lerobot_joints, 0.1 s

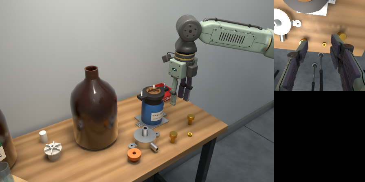R joints 42 102 -76 110 107 -98 -133, 661 112 150, 0 0 -100, 39 -92 0, 46. Torso joints 589. Base. Camera 50 493 584, 81 -30 -51, -33 -94 3
{"j1.pos": 42.4, "j2.pos": 102.5, "j3.pos": -76.3, "j4.pos": 109.7, "j5.pos": 106.5, "j6.pos": -98.2, "j7.pos": -132.7, "grip.pos": 38, "t1.pos": 589.0, "forward.pos": 0.0, "left.pos": 0.0, "turn_left.pos": 0.0}

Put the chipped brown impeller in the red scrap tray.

{"j1.pos": 35.1, "j2.pos": 104.9, "j3.pos": -76.7, "j4.pos": 98.7, "j5.pos": 106.8, "j6.pos": -100.3, "j7.pos": -137.9, "grip.pos": 54, "t1.pos": 588.4, "forward.pos": 0.0, "left.pos": 0.0, "turn_left.pos": 0.0}
